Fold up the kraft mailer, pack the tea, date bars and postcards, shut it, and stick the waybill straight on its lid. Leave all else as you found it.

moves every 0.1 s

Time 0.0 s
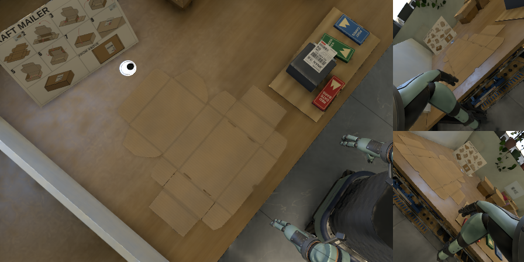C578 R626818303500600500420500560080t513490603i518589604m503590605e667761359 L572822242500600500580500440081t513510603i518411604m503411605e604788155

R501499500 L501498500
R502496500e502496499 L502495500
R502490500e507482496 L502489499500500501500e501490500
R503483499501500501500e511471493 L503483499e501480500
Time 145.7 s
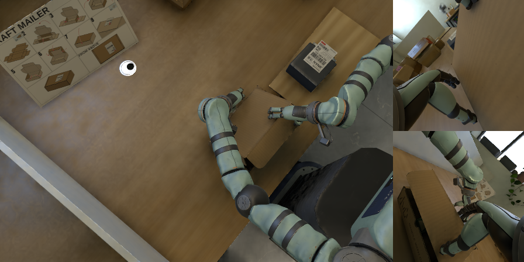C578 R570814327487599503405487527071t513497604i517582605m503580606e650788372 L534841345504600497439500421071t513502605i517419606m503419605e541784262

R499514502504498515500
R495513505503499510500t499501501 L501499499
R491513508502499504500i501498500
R490513508 L500498499
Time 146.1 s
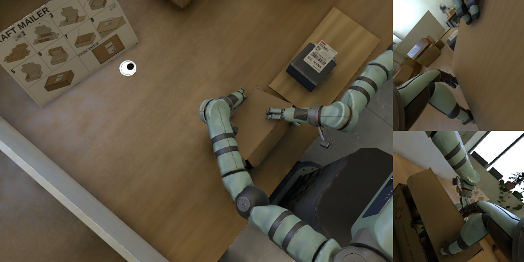C578 R568821329470595508408469524071t513497604i518581605m503580606e656792371 L535841344504600497439500421071t513502605i517419606m503419605e541785261

R491513508
R495514504501500503500t499503500
R500514500501499505500
R503512497500500500500e502502498
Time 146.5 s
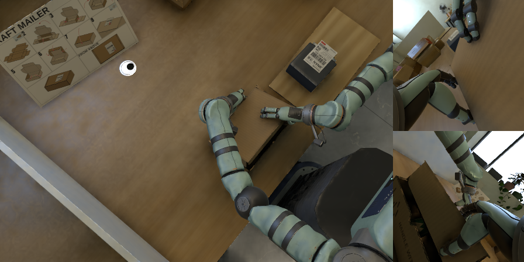C578 R565827330466594508409465523072t513496604i518581605m503580606e658794370 L535841344504600497439500421071t513502605i517419606m503419605e541785261

R504510496498502492500t499504501i499499501e492499499
R503508495497503487500
R503505495496503486500t499502501i499500501m500503500
R503502496497503489500t499499500i499503500m500504499
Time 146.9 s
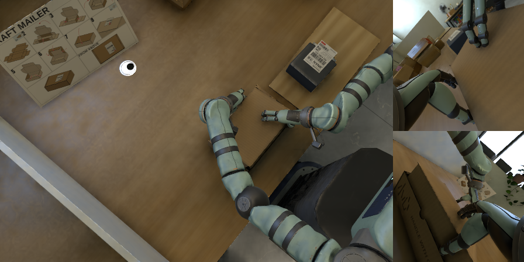C578 R568830329481598505406480527072t512498605i518582605m503583606e654794369 L535841344504600497439500421071t513502605i517419606m503419605e541785261

R503501496498503492500t500496500m500504499
R503501497497503490500i500502500
R502503498496502487500
R500505498495501484500t501499500m500499501
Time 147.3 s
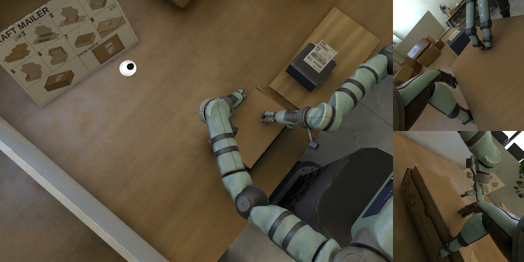C578 R569831327496600501405496532080t512494605i518587605m503588604e650794368 L535841344504600497439500421071t513502605i517419606m503419605e541785261

R499505499494500483500
R500503499496500489500m500497501
Rm500496501
Rm501495501
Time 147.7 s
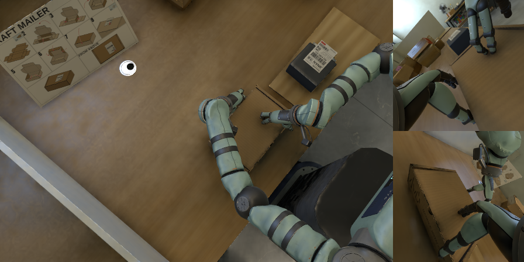C578 R569833327511599496406512532080t513493604i518586605m503589605e645792368 L535841344504600497439500421071t513502605i517419606m503419605e540785261

hold
Rm501494501
hold
R501499499m500494501 L500497499
R501492498 L495492499
R500483497500499500500m500495501 L490485499
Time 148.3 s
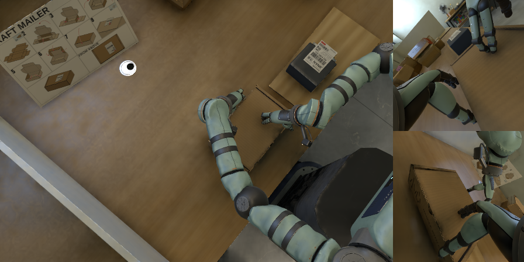C578 R569832327512599496406513532078t513493604i518586605m504583606e644791368 L534840344504600497439500421071t513502605i517419606m503419605e540784261

R499479497m500501500 L491477495
R500480498500499500500t500502500i500499500m500501500 L493470491500499500500
R508483507501496503500t500503501i500499500 L495469489
R517485517502493507500t500510502i500496501m500496500 L497473490
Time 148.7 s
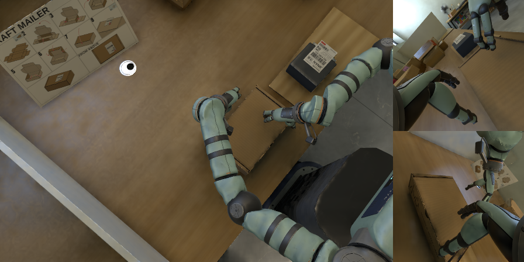C578 R570824328510599497405510528076t513495605i518584606m504583606e645787371 L530828341504600497440500420071t513502605i517419606m503419605e535781257

R524485525503492510500t500502500i500497500m500498500e545488520 L500484495
R528485529503491512500t500505501i500496501 L501494498
R529486531503490512500t500514500i500490501m500496499
R528487531502489512500t500500499i500499499
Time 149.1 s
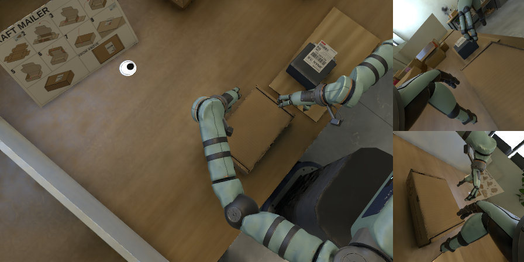C578 R581818341493600502401492515063t513503606i518579607m504580605e668781379 L529825340504600497440500420071t513502605i517419606m503419605e533780255

R528488531501490511500i500501499m500497500
R528490531501491511500t500495498i500502498m500496500
R527493531501490512500t500500499i500498499
R527495531500490512500t500503500i500496500m500495500
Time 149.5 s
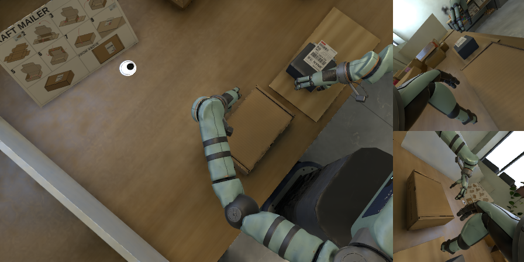C578 R592814355475597501403475499061t513502605i518577605m504574605e695766379 L530825340504600497440500420071t513502605i517419606m503419605e533779255

R528497531498491511500t500505500i500494500
R526499530497491511500t500509500i500494500
R522499527498493510500t500520498i500487499m500494499
R518498524499495508500t499502500i500497500m500497500e493461501
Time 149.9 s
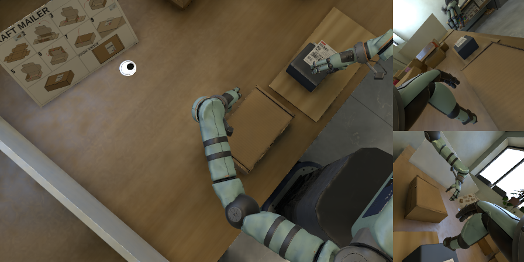C578 R603813368460591494410459487044t513512604i518569605m504570605e703744377 L530825340504600497440500420071t513502605i517419606m503419605e533779255

R517499521498495507500t500505500i500494500m500496500
R521501522497493508500t500496501i500501501
R525501527497491510500t500499500i500499500m500499500
R527502529497490511500t500501500i500499500
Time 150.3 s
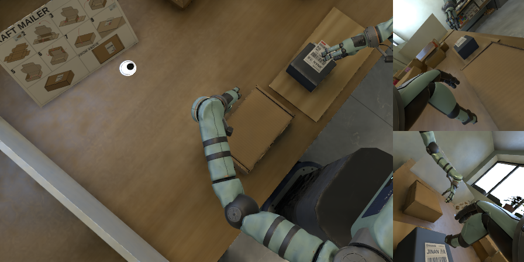C578 R610813377450586487416449481039t513514605i518565605m504567605e704739377 L529825340504600497440500420071t513502605i517419606m503419605e533779255

R527503530496490511500t500507499i500495499m500498500
R526504531496490511500t500503500i500497500m500497500
R526504531496490512500t500503500i500496500m500496500
R522504526497492510500m500496500
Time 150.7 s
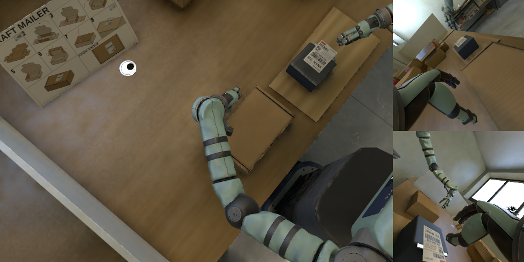C578 R624814393438574472432432471032t513518604i518562605m504564605e701746379 L529825340504600497440500420071t513502605i517419606m503419605e533779255

R517504520497494508500t500502500i500499500m500499500
R511503512498496505500t501514497i500492498m500496499
R504501505499498503500t500501500i500499500m500498500
R501499501t500497501i500501501
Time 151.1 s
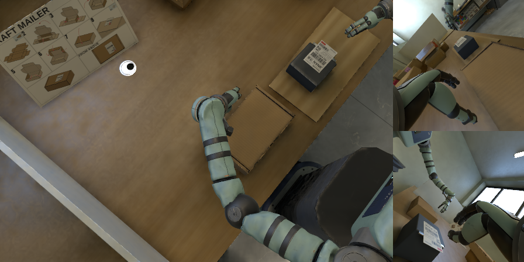C578 R629816399435568466440426469021t513525603i518557604m504561604e697753380 L530825340504600497440500420071t513502605i517419606m503419605e533779255

hold
Rt500497500
L501498499
hold
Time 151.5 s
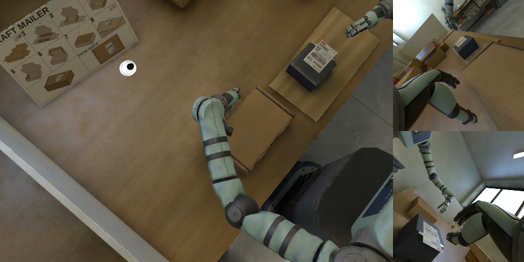C578 R629816400435567465441426469028t513519604i518560606m504560605e697753380 L530825340504600497440500420071t513502605i517419606m503419605e533779255

hold
R499498498
L499498498
R499498498
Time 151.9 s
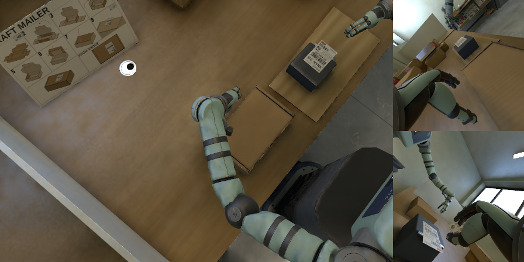C578 R629816400434567465441426469028t513519604i518560606m504560605e697753380 L529824340504600497440500420071t513502605i517419606m503419605e533779255

hold
hold
R498513498497500506500
R496528496494500512500e479543502
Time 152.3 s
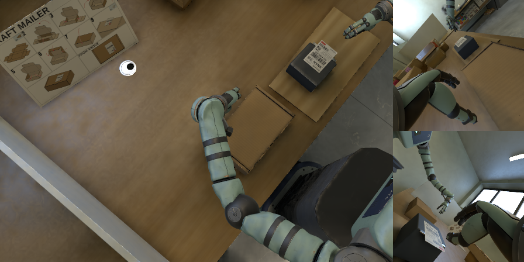C578 R628820399431562463445421472028t513519604i518560606m504560605e695757381 L529824340504600497440500420071t513502605i517419606m503419605e533779255

R493534495494500513500e474550499
R490533494495500511500
R487526492496501508500
R485517489498501504500
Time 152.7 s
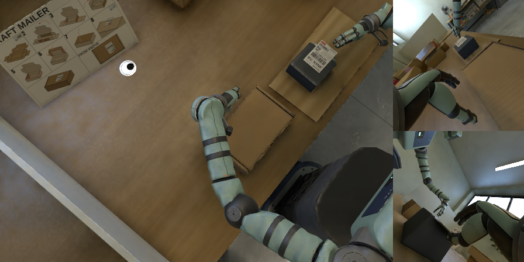C578 R624832397423548459457412478028t513519604i518560606m504560605e685777379 L529825341504600497440500420071t513502605i517419606m503419605e533780255

R483508488
R483502489
R489499493
hold
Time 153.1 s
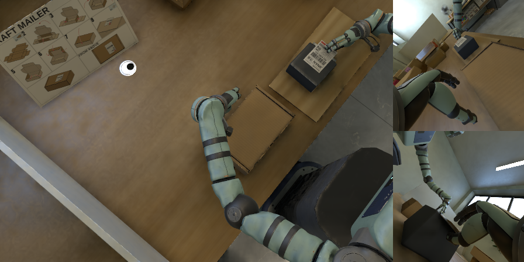C578 R617835393422548459458412478028t513519604i518560606m504560605e683779378 L529824340504600497440500420071t513502605i517419606m503419605e533780255

hold
Rt500502500i500496499m500498500
Rt500505500i500494499m500496500
Ri500494500m500496500
Rt500504500m500496500
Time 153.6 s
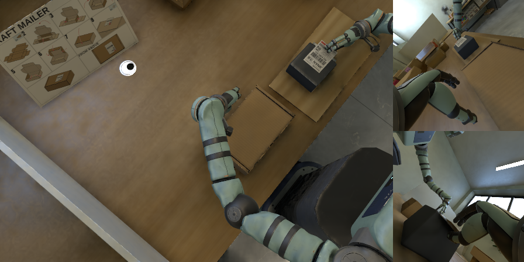C578 R617835393422548459458412478021t513522604i518555605m504557605e683779378 L529824340504600497440500420071t513502605i517419606m503419605e533780255

Rt500503500i500496500m500496500
Rt500503500i500495500m500496500
Rt500503500i500495500m500496500
Rt499504500i500495500m500496500
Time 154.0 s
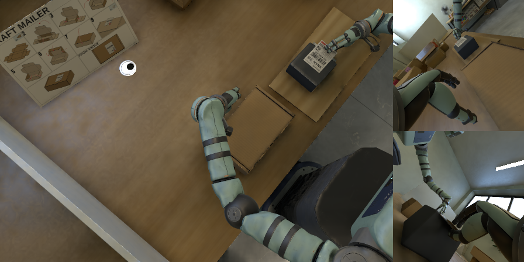C578 R617835394422548459458412478013t513526604i518550605m504553605e683779378 L529825340504600497440500420071t513502605i517419606m503419605e533780255

Rt499504500i500494500m500496500
Rt500504500i500494500m500496500
Rt500504500i500499499m500496500
Rt500504500i500500499m500496500
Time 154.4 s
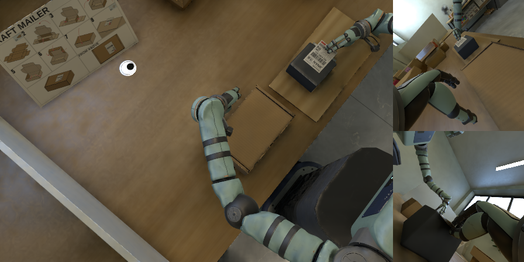C578 R617834394422548459458412478003t513531604i518546606m504547605e683779378 L529824340504600497440500420071t513502605i517419606m503419605e533780255

R499498498t500504500m500495500
R499492497t500501500i500498500m500499500
R498486496t501510496i499491497m500498498
R497483496t502519491i499486494m500495497
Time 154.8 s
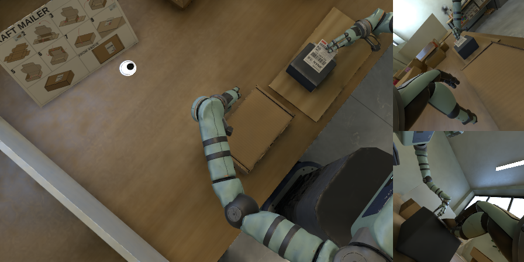C578 R617833393422548459458412478000t513532605i518545606m504545605e685776379 L529825340504600497440500420071t513502605i517419606m503419605e533780255

R497482495500500501500t503524487i499484491m500492495
R497482494t503522489i498485492
R496481495t503514494i498490495m500495497
R498479497t504513495m501495498
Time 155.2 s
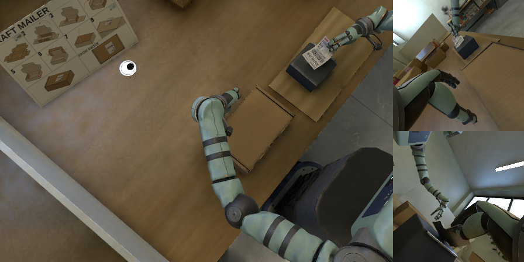C578 R615825391422547459458412478000t511537603i517542604m503544604e688770381 L529824340504600497440500420071t513502605i517419606m503419605e533780255

R501477499
R503478501m501496498
R504481503
R503487502
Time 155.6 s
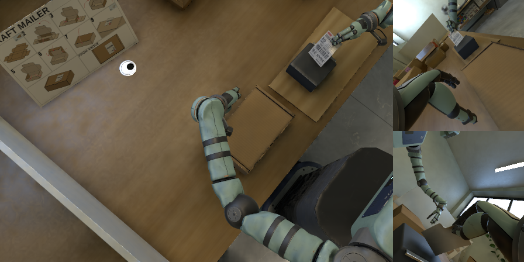C578 R616816392422547459458412478000t510536603i514542604m504543604e692763381 L529824340504600497440500420071t513502605i517419606m503419605e533780255

R501493500
R500496499
hold
Rt507515494
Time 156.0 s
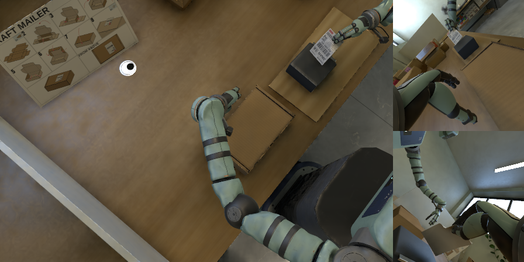C578 R616814393422547459458412478000t510536603i514542604m504544604e692762381 L529825340504600497440500420071t513502605i517419606m503419605e533780255

hold
R499498497 Lt500498500i500502500m500502500
R492495488501504501500 L499498494502500499500t500496500m500501500
R484491478502509502500e506488500 L498497489503500499500t500487501i500508501m500505500
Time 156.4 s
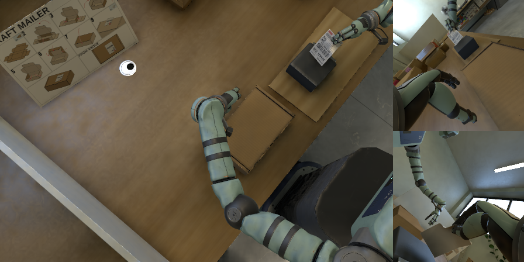C578 R615814391421547461458412479000t510536603i514542604m504544604e693761381 L529825340505600498440501420067t513500605i517420606m503420605e533780254

R477489469503513503500t507516493i502488495 L498496487503500499500t500497500i500503500m500504500
R472488463504516503500t508518491i502487494m500495497 L498496487503499499500t500495500i500503500e494501486
R469490460504517503500t508521490i502485493m500494497 L498496487503499499500t501485499i500509500m500506500
R468492460505517504500t508522489i501484492 L498496488503500499500t500499500i500502500m500505500
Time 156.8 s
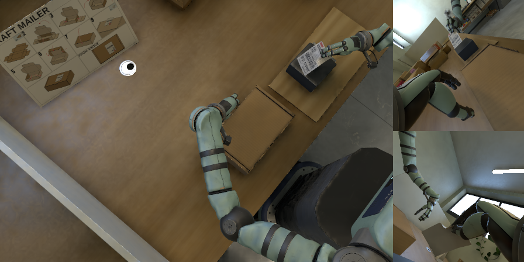C578 R602810376412544483458411484000t511536603i516542604m504543604e697757380 L528823335506600503441506420052t513491605i517427606m503425605e530781246

R468494459505517504500t507521489 L497497489503500499500t500502499i500502499
R468495459504518503500i499485492 L497497488503500499500t500496499i500501499m500503499
R468496459504518503500e487540495 L498496488503500499500t501485497i500508499m500505499
R468497458505517503500t508520490i498487493m501493496e480549491 L498496488503499499500t500498500i500503500m500504500
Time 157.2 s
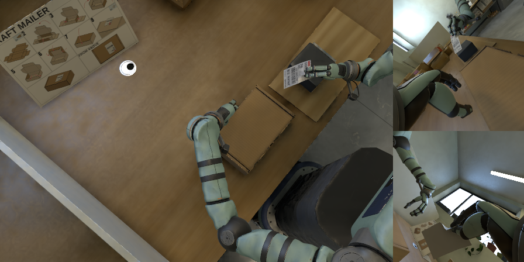C578 R589808362409540507459409489000t511537603i518540604m503544604e694771378 L527823331507600507441509420045t513487604i517430605m503430605e528783240

R467500458505518502500e474558484 L498496488504499499500t500499500i500503500
R467503458504518502500e468565475 L497497488504500499500t499505501i500502500m500501501
R467506458504518503500m500491496e464566464 L498497488503500499500t500500501i500501500
R467508460504518503500 L498497488503499499500t500492499i500505500m500502500
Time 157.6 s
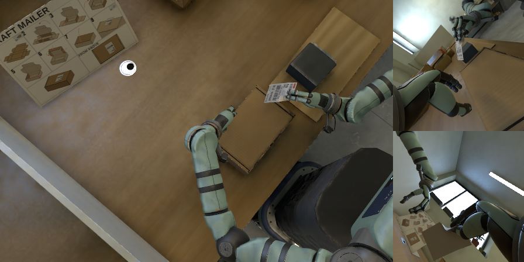C578 R573810343413534537461408494000t511538603i518540604m505544604e681798367 L526821325508599513442515420038t513485604i517435605m503433605e528785233

R467509460504517502500 L498496488503499499500t500498500i500504500m500505500
R468511460504517501500 L498497488503500499500t500492498i500506499m500504499
R468512461504517501500 L498496489503500499500t500501500i500501500m500502500
R470512464504516501500t509521490m500491495 L498497489503500499500t500501500m500501500
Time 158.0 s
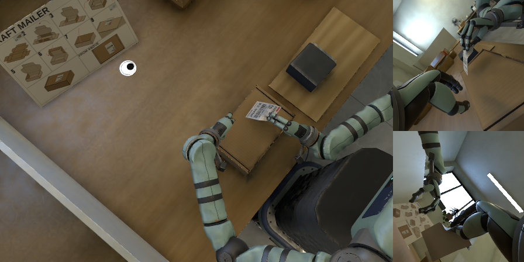C578 R559815327425528560463407498000t511537603i518540604m505543605e664819340 L525820321509598517443520420027t513478603i517440605m503437605e527787227

R477510471503513501500e466513452 Lt501490498i500507499m500505499
R484507479502509501500 L501498498t500501501i500501500m500502500
R492504489501505500500i497486493m498489494 Lt500497500i500503500m500502500
R498501495 Lt499506501i500498501
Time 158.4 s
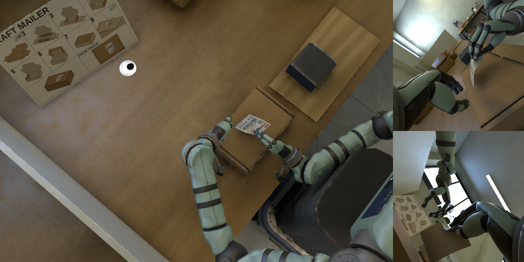C578 R551819318435525572464407500000t512538603i519540604m506543605e653823324 L524820319510598519443521421023t513477604i517442605m503440605e527787225

R500499498
hold
Rt509522488
hold
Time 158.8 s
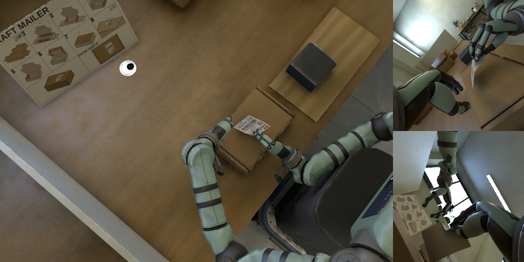C578 R551819317435525572464407500000t512537603i519540604m505543604e652823324 L524820319510598519443521421027t513480604i517441605m504441605e527787225

hold
hold
R502499501 L502499501
R503499502t510521489 L502499502
hold
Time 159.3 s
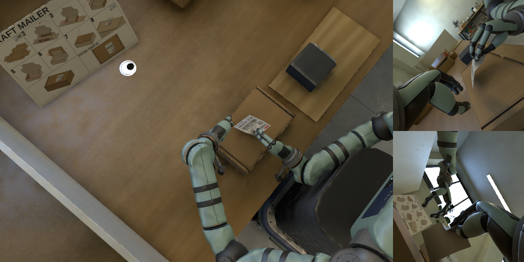C578 R551819317435525571464407500000t512538603i519540604m505543604e653823324 L524820319510598519443521421027t513480604i517441605m504441605e528787226

hold
hold
R500496503500497496500
R498494506500493491500
R498495506500492490500
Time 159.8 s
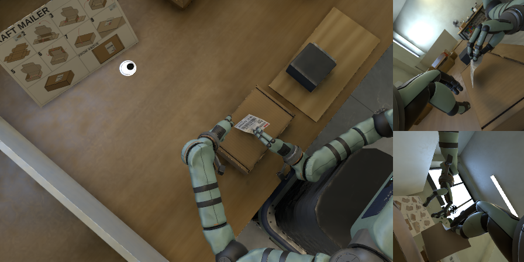C578 R550818318434529569459409499000t512538603i519540604m505543604e654822328 L524820319510598519443521421027t513480604i517441605m504441605e528787226

R498497506500491490500t511522488i497485492
R498498506499491490500
R499498505499493491500
R500498503500496494500
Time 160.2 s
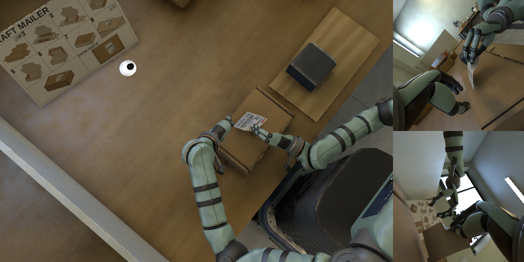C578 R549818321431541559445417493000t512538603i518540605m505543604e656820336 L525820320510598519443521421027t513480604i517441605m504441605e528787226

R500498502500498498500
hold
hold
R501499500500500500500
hold
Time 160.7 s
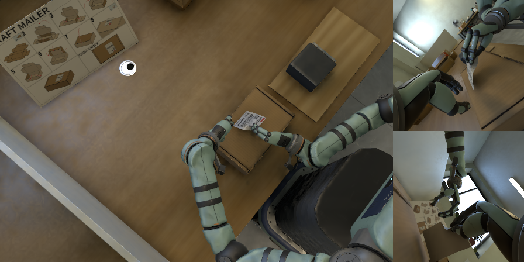C578 R549818322431542558443418492000t512538603i518541605m505543604e656819337 L525820319510598519443521421027t513480604i517441605m504441605e528787226

R501500499t512522488 L503499501
R503505498502499500500 L509502505498500502500
R504510498503498501500 L515506511495500504500
R506511497501498500500 L519508514494500504500
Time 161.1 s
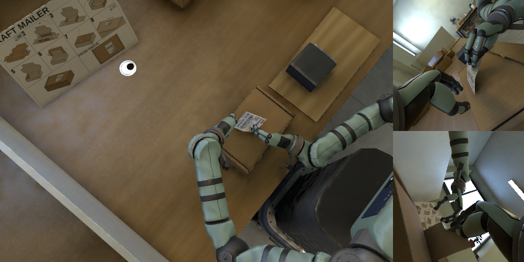C578 R549821321429540558444418489000t512537603i518541605m505543604e657819338 L528822322507599515442517420027t513480604i517441605m504441605e528787228

R507510496499499498500 L520508515494500504500
R507510495498500497500 L521508515495500505500
R506509495498500497500 L520508514495500505500
R504508497498500497500 L518507512495500504500
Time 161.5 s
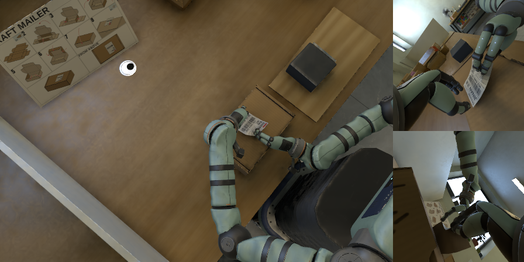C578 R552827319431545557440420491000t512537603i518541605m505543604e659820336 L537827329500600506441504419027t513480604i517441605m504441605e529787236

R503507498498500497500t513522488i497484491m499489493 L515505510496500503500
R502504499 L509503506
R501501499499500499500e498498503 L505501502499500501500
R501499499499500500500 L502499500
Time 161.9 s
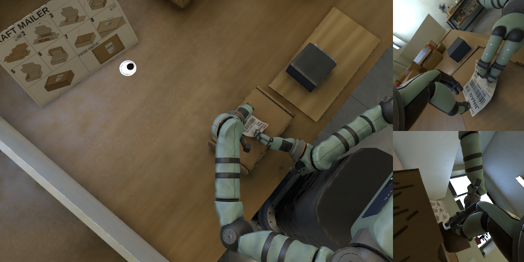C578 R552829319432548556438422492000t512537603i519540604m505542604e659820336 L540829331498600502442500419027t513480604i517441605m504441605e531787241

Rm500490494
hold
Rm500492496
Ri497483491m502497499
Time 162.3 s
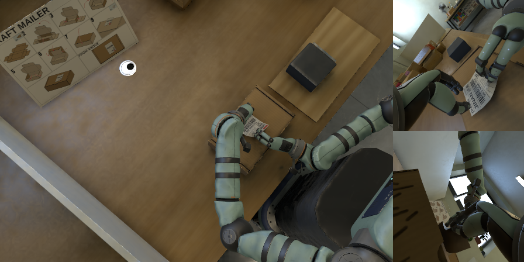C578 R552829319432548555439421492000t512538603i519540605m502541604e659820337 L540829331497600502441500419027t513480604i517441605m504441605e531787241

hold
hold
R500499499m501493496
hold
